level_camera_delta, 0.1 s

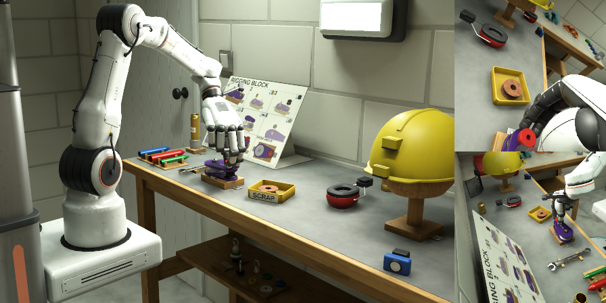R 5 452 1559, 1 100 0, 38 0 -93, 21, tips 21 45 176, 33 88 178, 8 87 177, -14 61 79, -31 59 72. Base. Camera 533, 0 26 96, 100 1 0

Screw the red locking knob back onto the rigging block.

R501500500500551501486t503515496i499494497m500494498r500500500l501500500 B500500500
